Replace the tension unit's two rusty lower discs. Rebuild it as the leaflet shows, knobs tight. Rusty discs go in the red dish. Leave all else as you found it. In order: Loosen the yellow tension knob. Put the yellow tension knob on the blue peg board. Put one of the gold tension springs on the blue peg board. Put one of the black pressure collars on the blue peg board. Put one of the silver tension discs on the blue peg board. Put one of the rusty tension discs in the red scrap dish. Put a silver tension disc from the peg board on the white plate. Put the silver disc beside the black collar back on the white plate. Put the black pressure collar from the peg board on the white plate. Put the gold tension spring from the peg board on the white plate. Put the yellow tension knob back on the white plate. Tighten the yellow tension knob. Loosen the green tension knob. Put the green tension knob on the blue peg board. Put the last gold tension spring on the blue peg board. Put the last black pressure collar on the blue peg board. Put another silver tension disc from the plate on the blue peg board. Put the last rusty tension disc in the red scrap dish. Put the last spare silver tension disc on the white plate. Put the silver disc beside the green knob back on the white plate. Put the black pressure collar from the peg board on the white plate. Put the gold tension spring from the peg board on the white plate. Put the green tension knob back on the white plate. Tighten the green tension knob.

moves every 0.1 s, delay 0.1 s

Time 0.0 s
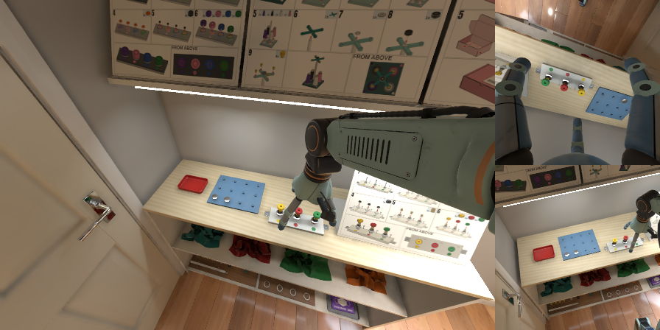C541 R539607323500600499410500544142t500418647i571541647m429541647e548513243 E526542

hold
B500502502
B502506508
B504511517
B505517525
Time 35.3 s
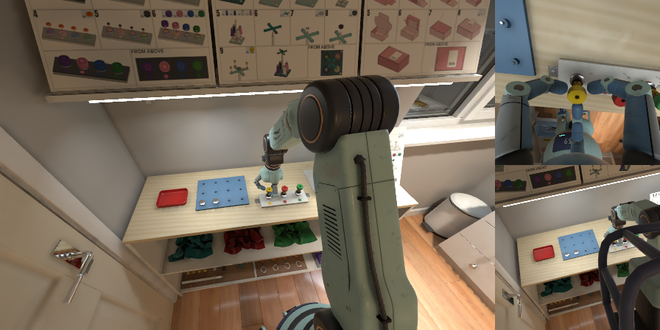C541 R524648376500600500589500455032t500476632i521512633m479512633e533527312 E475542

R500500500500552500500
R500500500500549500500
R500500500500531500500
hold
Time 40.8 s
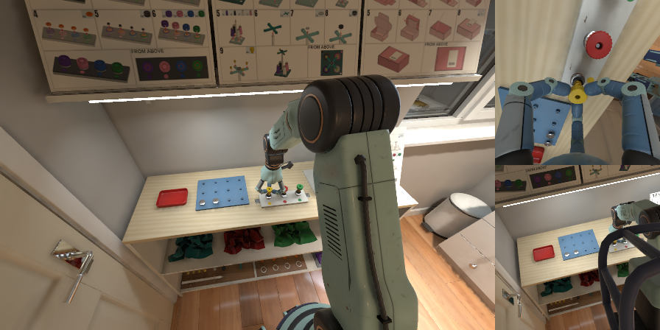C541 R524647376500600500493500400025t500480632i517510632m482510633e533527312 E475542

Rt500497500
hold
Rt500499500i501501500m499501499
R500500500500504500500
R500500500500522500500t500499501i500501500m499500500
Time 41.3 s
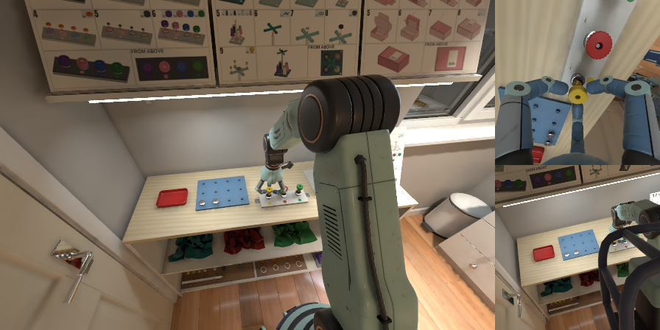C541 R524647376500600500493500400031t500477632i521511632m480512633e533527312 E475542

R500500500500541500500
R500500500500550500500
R500500500500552500500
R500500500500551500500
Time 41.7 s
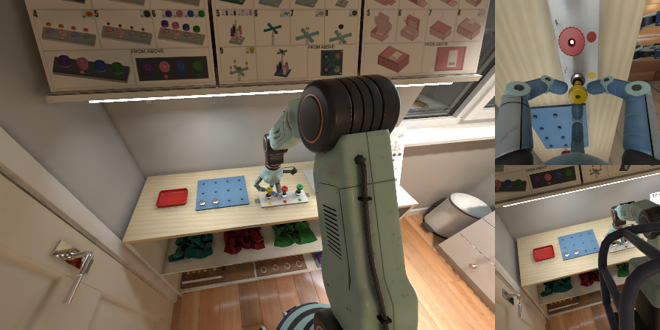C541 R524647376501600500444500417032t500476633i521512632m479512633e533527312 E475542

R500500500500551500500
R500500500500552500500
R500500500500552500500
R500500500500552500500
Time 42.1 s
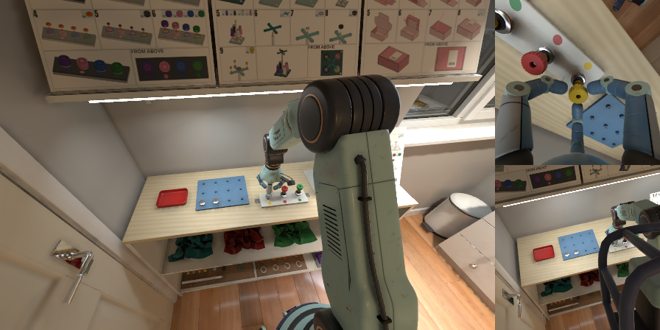C541 R524647376501600500402501479032t500476633i521512632m479512633e533527312 E475542

R499500500500552501500
R499500500500552501500
R500500500500551500500
R501500500500552500500
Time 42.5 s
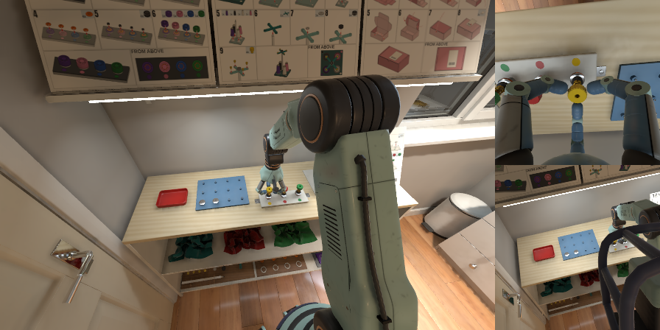C541 R524647376500600500416500554032t500476633i521512632m479512633e533527312 E475542

R500500500500551500500
R500500500500552500500
R500500500500552500500
R500500500500552500500
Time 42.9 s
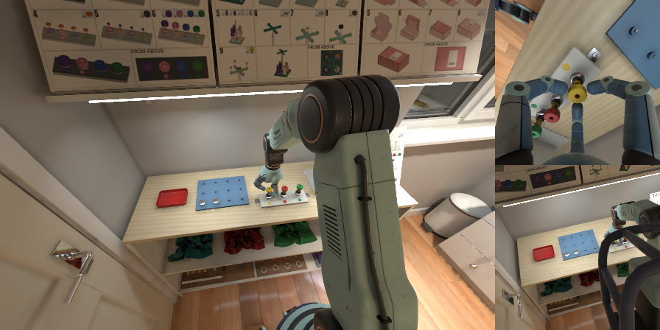C541 R524647376500600500479501598032t500476633i521512632m479512633e533527312 E475542

R500500500500551500500
R500500500500552500500
R500500500501551500500
R500500500501551500500
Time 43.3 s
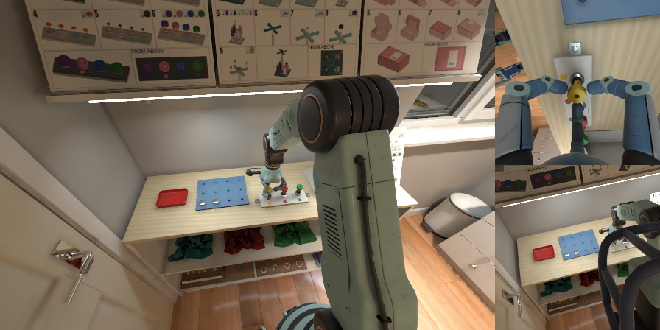C541 R524647376500600499555500584032t500476633i521512632m479512633e533527312 E475542

R500500500500552500500
R500500500500552501500
R500500500500552500500
R500500500500552500500
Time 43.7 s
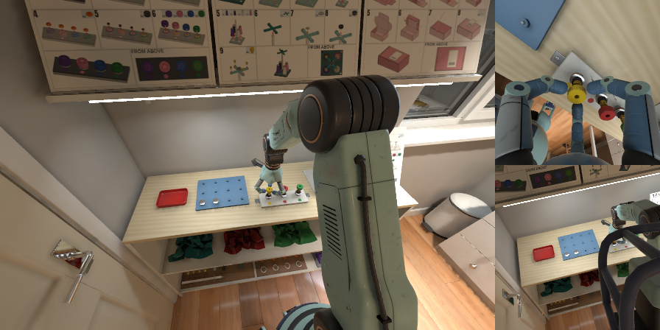C541 R524647376500600500599500511032t500476633i521512632m479512633e533527312 E475542

R500500500500551500500
R500500500500551500500
R500500500500552500500
R500500500500551500500
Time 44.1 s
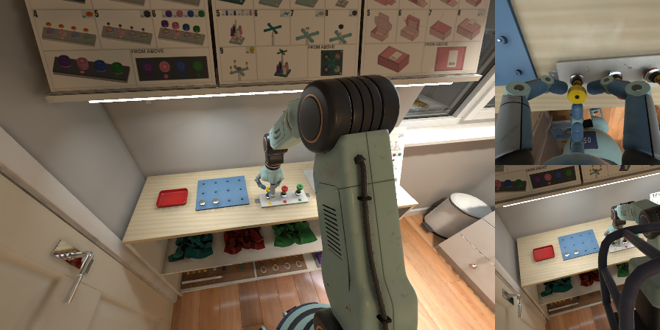C541 R524647376500600499584499446032t500476633i521512632m479512633e533527312 E475542

R500500500500549500500
R500500500500530500500
hold
hold
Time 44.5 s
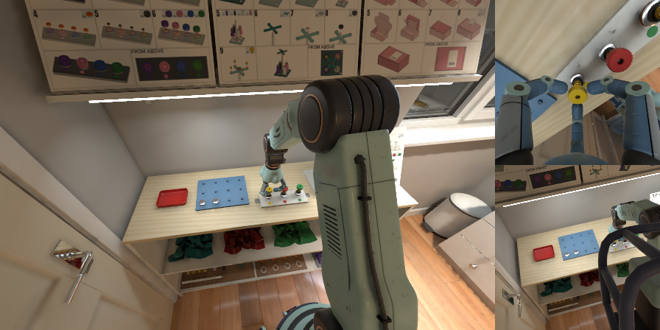C541 R524647376500600499535499406032t500476633i521512632m479512633e533527312 E475542

hold
R500500500500500500500t500505500i496498500m504498500
hold
Rt500505500i496498500m505498500
Rt500504500i496498500m501500500
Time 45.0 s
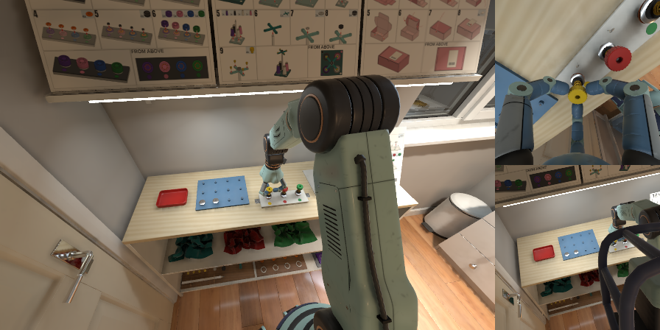C541 R524647376500600499534499406026t500479633i518510632m481511633e533527312 E475542

Rt500499500i499499500m502499499
Rt500501498i496498497m504497497
Rm506497497
Rt500502498m505497497
R500500500500488500500
R500500500500467500500
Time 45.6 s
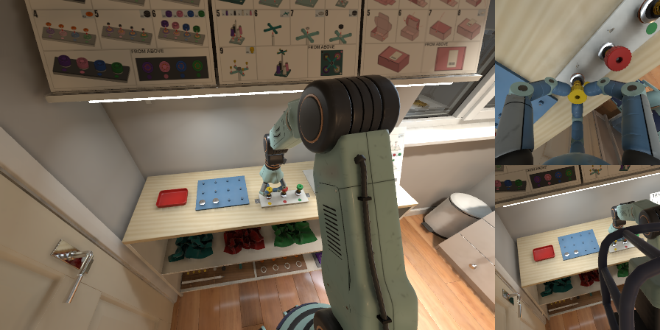C541 R524648376500600499540499409023t500480632i517510632m482509632e533527312 E475542

R500499500500453500500
R500499500500447500500
R500500500501447500500t500503499i496497498m506498497
R500500500500448500500i495497497
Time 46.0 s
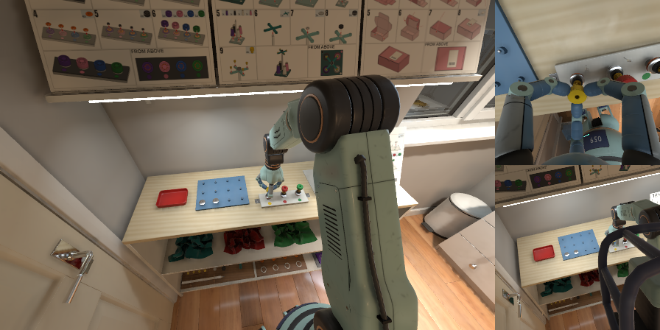C541 R524648376500600500592500461023t500480632i516510632m482509632e533527312 E475542

R500499500500448500500t500503498i495496497m507498496
R500500500500447500500
R500500500500446500500
R500499500500447500500m506498497
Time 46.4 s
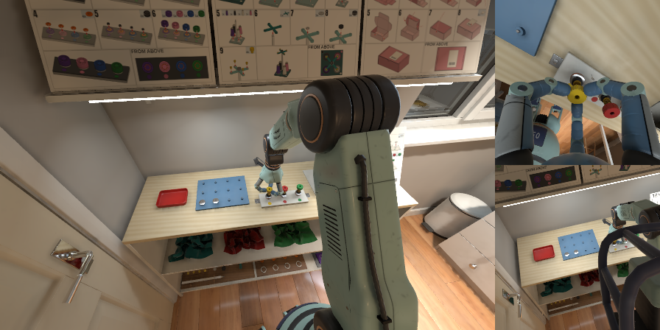C541 R524648376500600500596500528023t500480632i516509632m483509632e533527312 E475542

R500499500500448500500
R500500500500446500500
R500500500500446500500
R501499500500448500500
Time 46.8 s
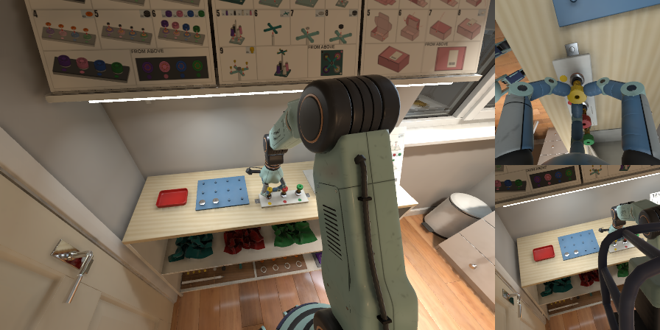C541 R524648376500600500546500589023t500480632i516509632m483509632e533527312 E475542

R501499500500448500500
R500500500500447499500
R500500500500447499500
R501500500500447500500
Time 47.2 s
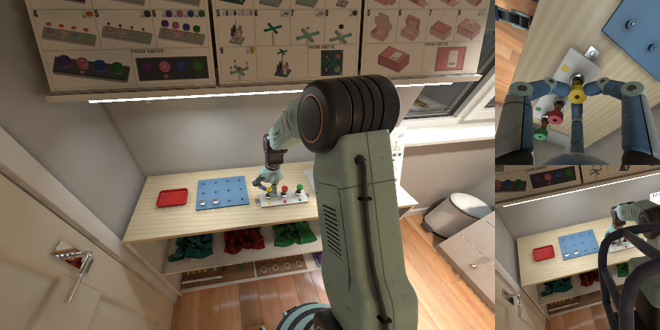C541 R524648376501600500469500595023t500480632i517509632m483509632e533527312 E475542

R501500500500448500500
R501500500500447500500
R500500501500458500500t500503499
R500500501500480500500
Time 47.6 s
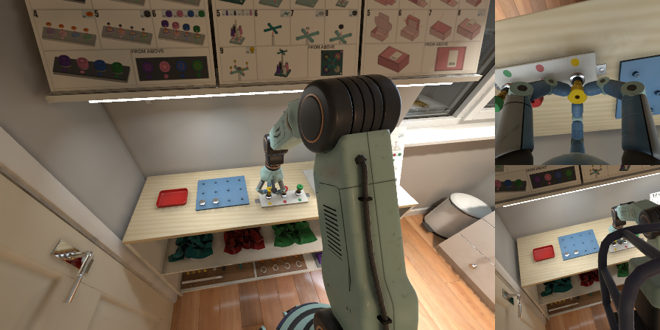C541 R524647376500600500412500547023t500480631i517509632m483510632e533527312 E475542

hold
hold
R500494500
R500488500
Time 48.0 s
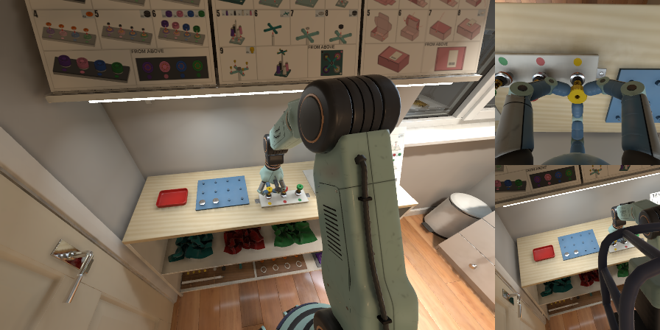C541 R524647376500600500407500538023t500480632i517508632m483510632e533527312 E475542

R496482500t500502499i495499497m503498498
R491480500i496499498m502498499
R479486500t500501499
R468495500i497499499
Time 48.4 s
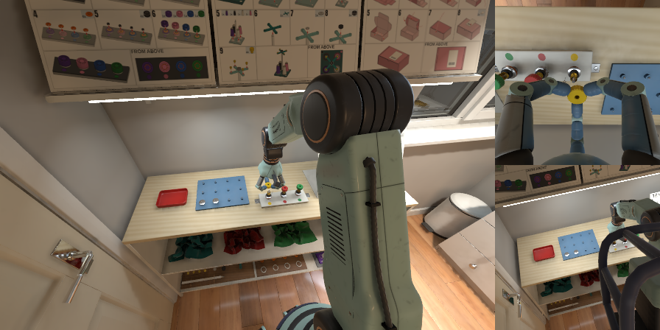C541 R521640376500600500407500538023t500480632i517509632m482509632e533524308 E475542

R456501501
R450504501
R455514500
R465524500
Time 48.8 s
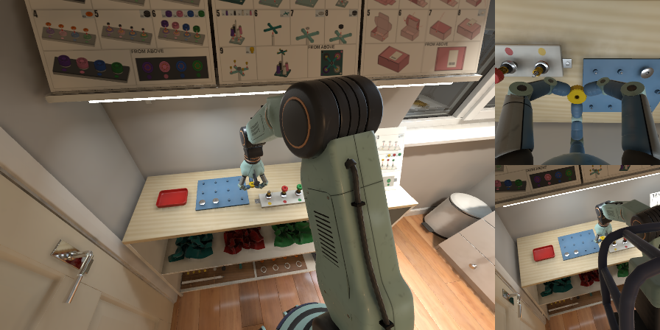C541 R502641377501600500407501538024t500480632i517509632m482509632e526526309 E475542

R479529500i497498498m504499498
R490528500t500503499i496497497
R497522500t500502500i497498498
R500514500
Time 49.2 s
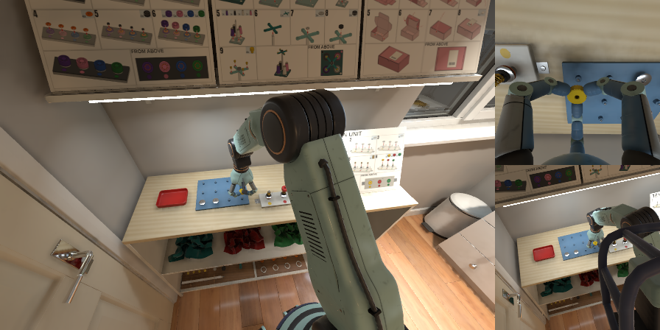C541 R494652377501600500407501538023t500480632i517509632m482510632e520533315 E475542

R500506500500500500500
R500502500
hold
hold
hold
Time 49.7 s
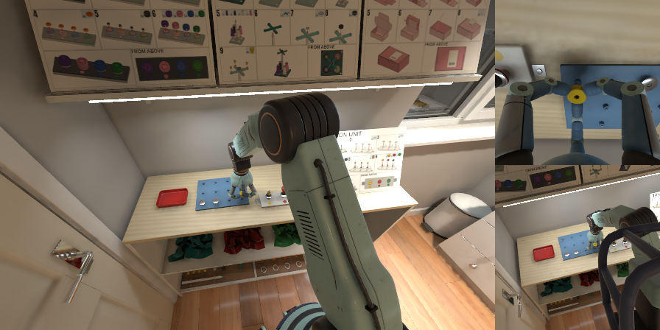C541 R494655377501600500407501538023t500480632i517509632m482510632e519535316 E475542

R500503499
R499506498
R499508498
R500507499
R500506500
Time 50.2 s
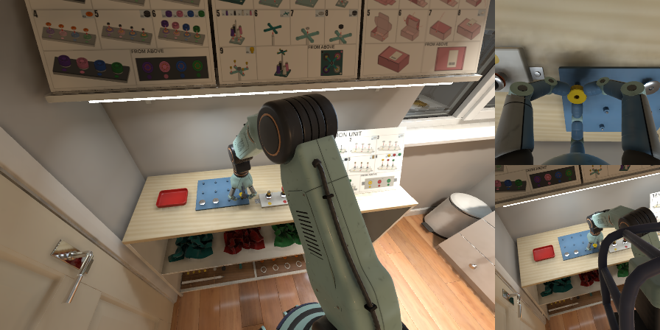C541 R494657376501600500407501538023t500480632i517509632m482510632e518536317 E475542

R500504500
R500502500
Rt500502499i497499499m503498499
hold
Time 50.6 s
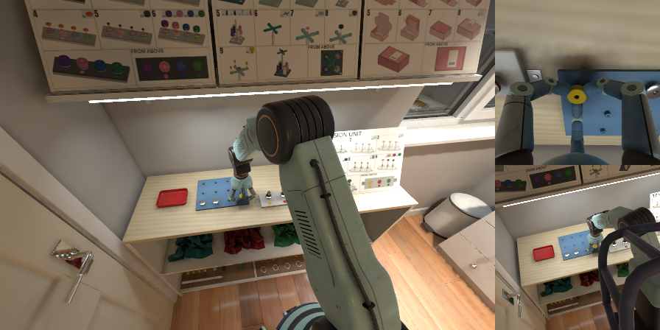C541 R494659376501600500407501538023t500480632i517509632m482510632e518536318 E475542

hold
Rt500501499i499499499m502499499
Rt500500501i500499500m500500499
Rt500498500i502501500m498501500
